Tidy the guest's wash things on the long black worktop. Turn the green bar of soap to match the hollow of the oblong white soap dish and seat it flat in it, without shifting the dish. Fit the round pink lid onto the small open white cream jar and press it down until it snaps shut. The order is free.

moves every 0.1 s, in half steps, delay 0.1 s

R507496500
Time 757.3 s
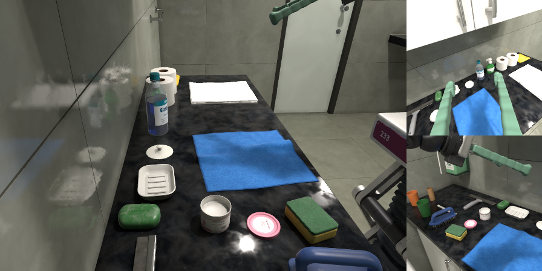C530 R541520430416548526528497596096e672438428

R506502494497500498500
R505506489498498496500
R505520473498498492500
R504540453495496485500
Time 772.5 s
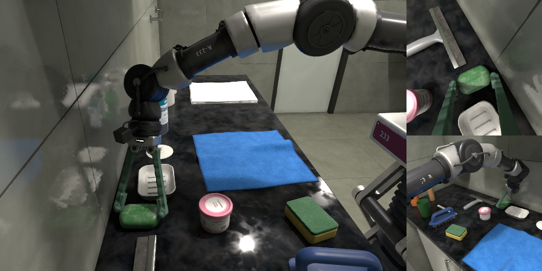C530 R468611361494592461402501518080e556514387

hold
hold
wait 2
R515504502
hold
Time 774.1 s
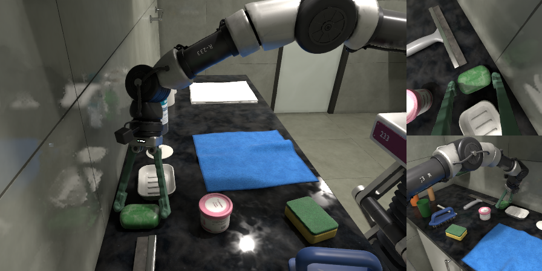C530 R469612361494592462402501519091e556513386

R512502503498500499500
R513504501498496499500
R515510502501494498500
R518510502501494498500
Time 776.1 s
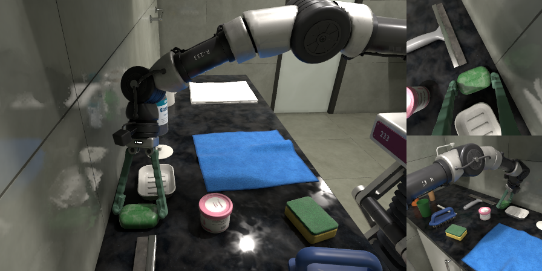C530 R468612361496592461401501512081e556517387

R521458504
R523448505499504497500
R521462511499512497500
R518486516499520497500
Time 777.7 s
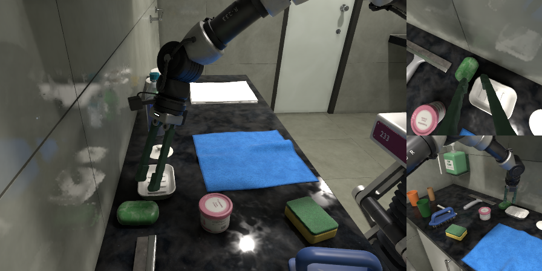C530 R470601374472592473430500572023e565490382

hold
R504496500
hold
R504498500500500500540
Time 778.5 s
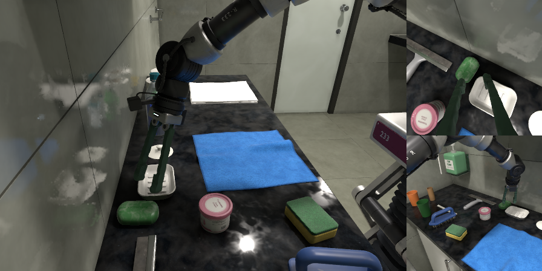C530 R470601373474592471427500568052e564491383

R501500491499466502529
R500498488499464502500
R500500488500462500500
R500500488500464500500
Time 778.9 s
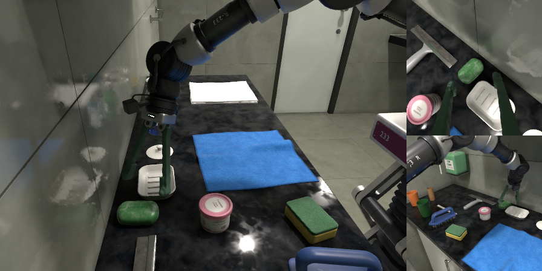C530 R469602371482592465412500547090e561498386

R502502489499464502500
R505500492499466502500
R508500495499474502500
R511500498500484500500
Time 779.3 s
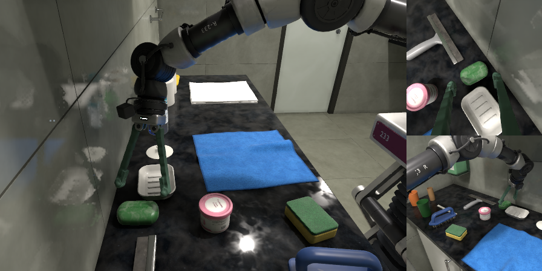C530 R468602369492592462402501522090e558506389

hold
R510498499
hold
hold
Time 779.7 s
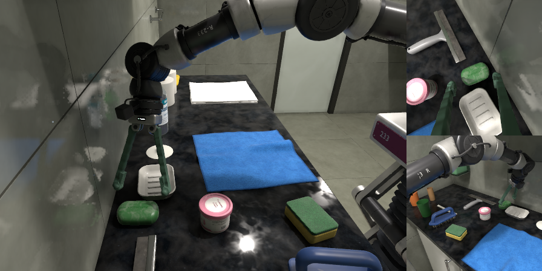C530 R468602368494592462402501518090e557508389

hold
hold
hold
R512502500
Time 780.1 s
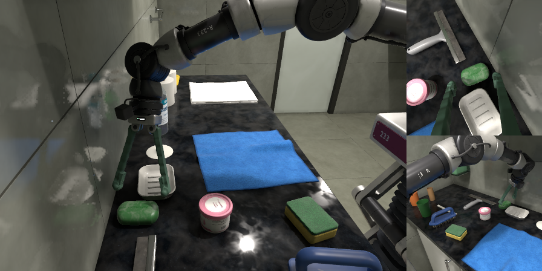C530 R468602368494592462402501518090e557508389

hold
hold
R513500501
hold
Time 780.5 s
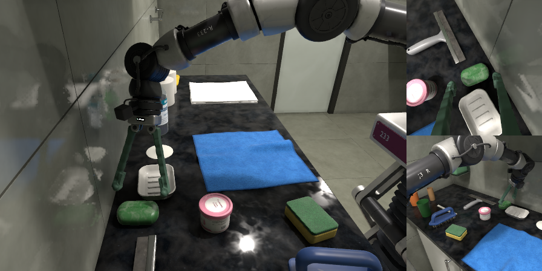C530 R468602368494592462402500518090e557508389

R513504501
R514508500
R514516497498500499500
R513530491
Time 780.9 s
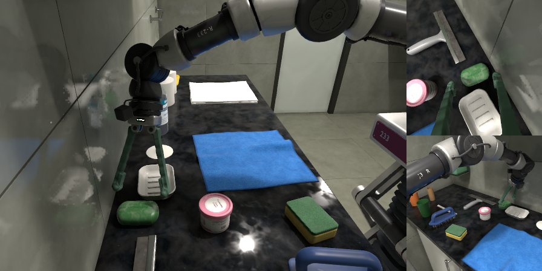C530 R468603367494592462402501518090e557509389

R510540488
R511542486
R512536489
R511522493
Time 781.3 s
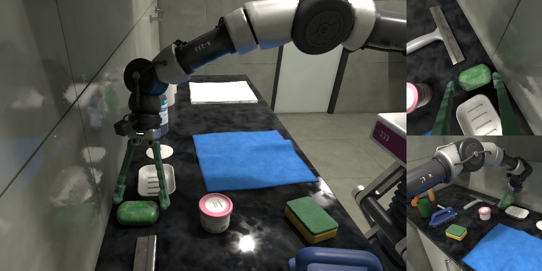C530 R468612364494592462402501517091e556516387

R515512498
hold
hold
R518504505499502497487
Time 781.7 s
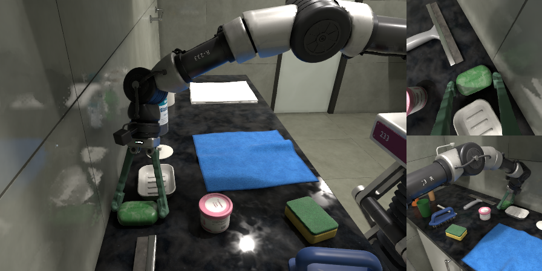C530 R467613363494592461401500517090e556517387

hold
hold
hold
hold
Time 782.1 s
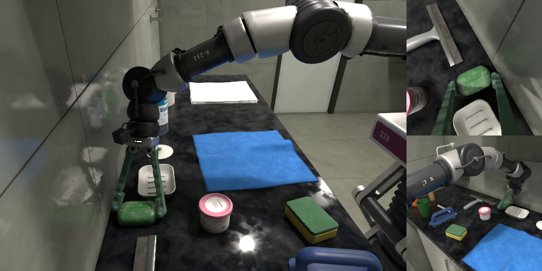C530 R467613363494592461402501517083e555518387

hold
R521494504
R521480504
R521458504
R520448506501502498500
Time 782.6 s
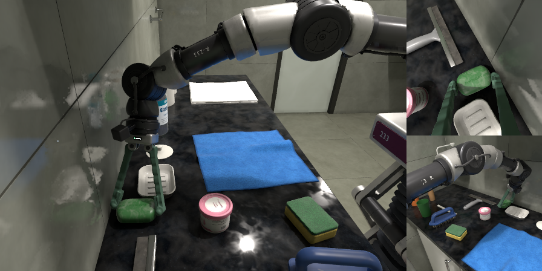C530 R466609363493592461402500517083e556514387

R520462510501510498500
R518482513498520499500
R514496519498528499500
R512498522501534498500
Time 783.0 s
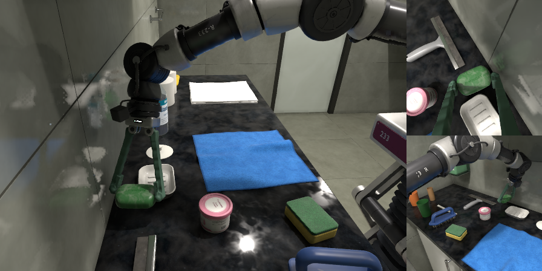C530 R467601365489592462404500527083e559504386

R509496523500538500500e496510502
R509496523500536500500e496512502
R507498526500536500500
R508496524500538500500
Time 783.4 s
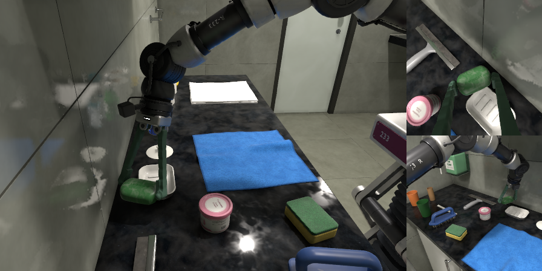C530 R468602370480592466415500552083e562495385

R509498523500538500500
R509496523500536500500
R510498525500536500500
R510498525500538500500
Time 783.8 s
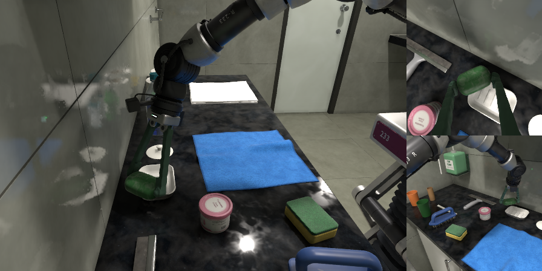C530 R469602375471592473432500574083e565489382

R508498524500538500500
R508496524501536498500
R510500525501536498500
R510498525500538500500
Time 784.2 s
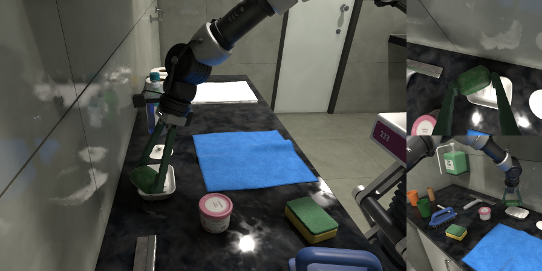C530 R470602380465592482455501589083e567487378

R510498525500538500500
R510498525500536500500
R510498525500536500500
R511498524500538500500
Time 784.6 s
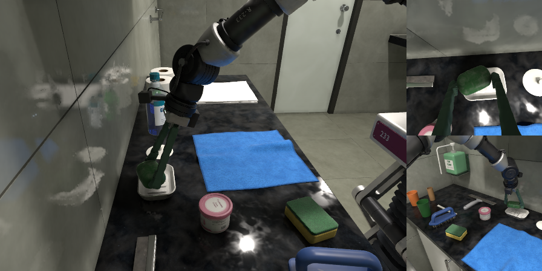C530 R472602385461592492482501598083e569486372

R511502524500534500500
R509508520500530500500
R506516516500520500500
R506520509500512500500
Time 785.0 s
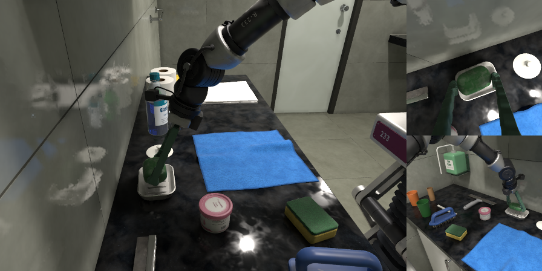C530 R473603390461592501505501600083e569488367

R505512503
hold
hold
R503496502
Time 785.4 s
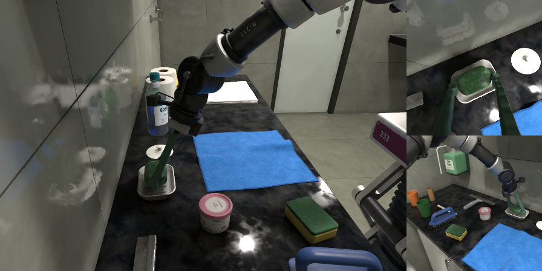C530 R473606390461592503509501600083e569490366

hold
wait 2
R504496505
hold
R503496502
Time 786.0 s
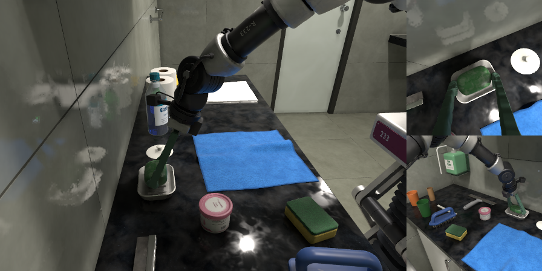C530 R473606391461592503509501600083e569490366

hold
hold
R504500500
R504504500
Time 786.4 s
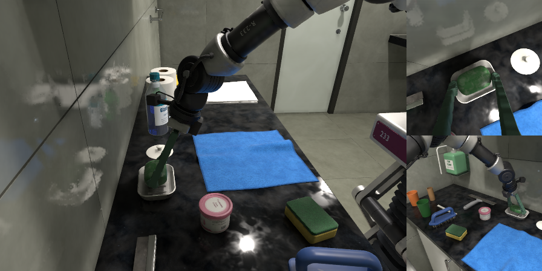C530 R473606390461592503509501600083e569490366

R504506500
R503506502
R503506502
R503506502
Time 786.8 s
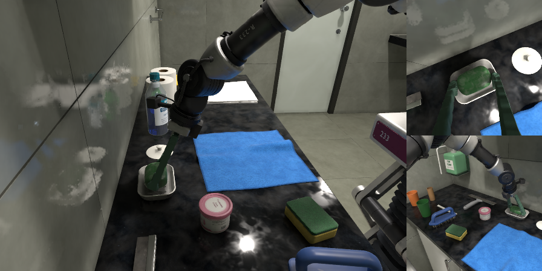C530 R473608390461592503509501600083e568491366

R503504502
R504502500
R504502500
R503502502
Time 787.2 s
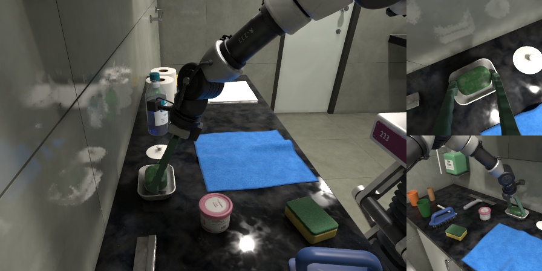C530 R473609390461592503508501600083e568492367

R503502502
R503502502
hold
R504498500500500500500
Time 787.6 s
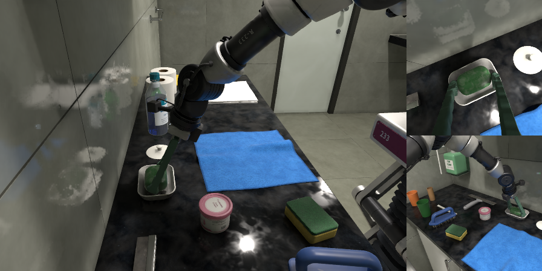C530 R473609390461592503508501600083e568492367

hold
hold
hold
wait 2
R503498502499500502510
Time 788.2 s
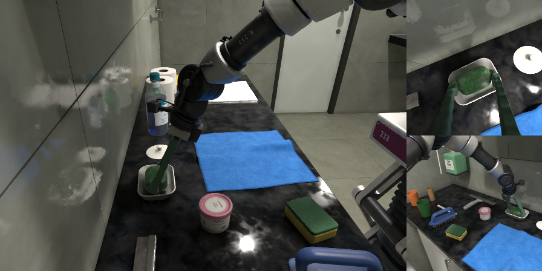C530 R473609390461592503508500600083e568492366

R503498502499500502504
hold
hold
hold
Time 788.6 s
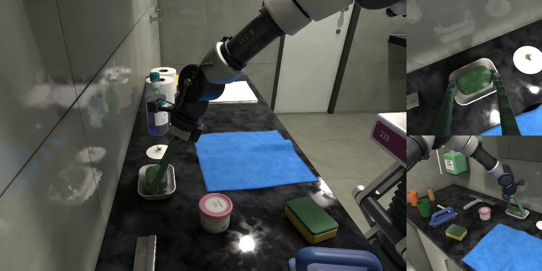C530 R473609390460592503508501600087e568492367

R503498502
R503498502500500500500
hold
hold
R503490502
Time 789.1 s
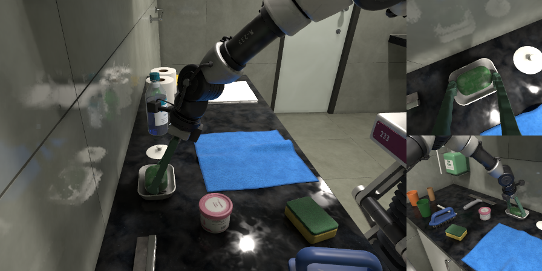C530 R473610390461592503508500600087e568492366

R503480502
R506464502
R512450500500500500509
R528442501
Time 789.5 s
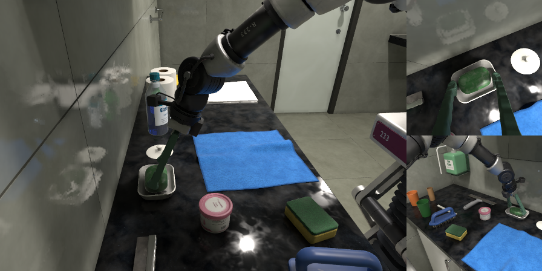C530 R474603390461592503508500600087e570488365

R545442500
R557444500
R558450501
R544466502
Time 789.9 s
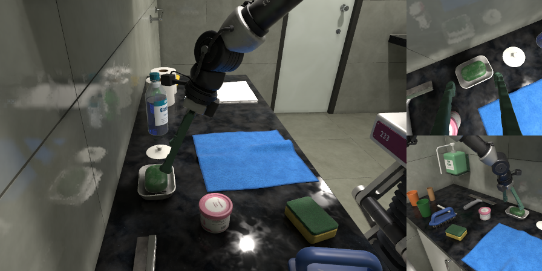C530 R483593390460592503508500600096e577478365

R525480502
hold
hold
hold
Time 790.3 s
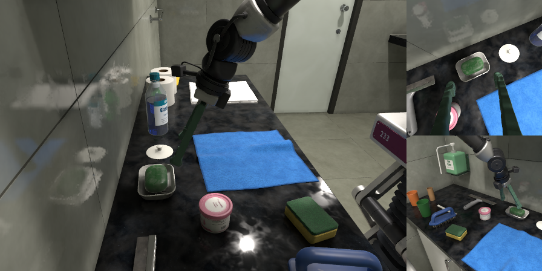C530 R487589390461592503508500600096e581472365

R504498500
hold
hold
hold
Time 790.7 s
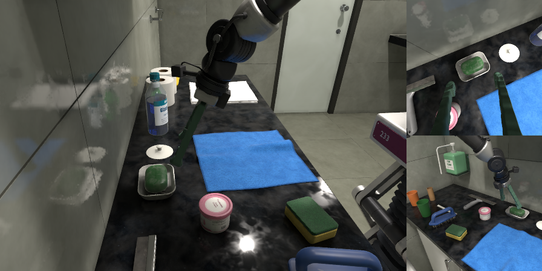C530 R487589390461592503508500600096e581472365

hold
hold
hold
hold
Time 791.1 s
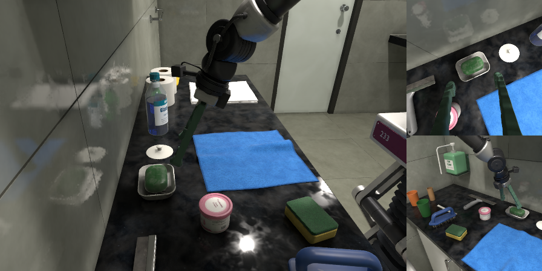C530 R487589390461592503508500600096e581472365

done
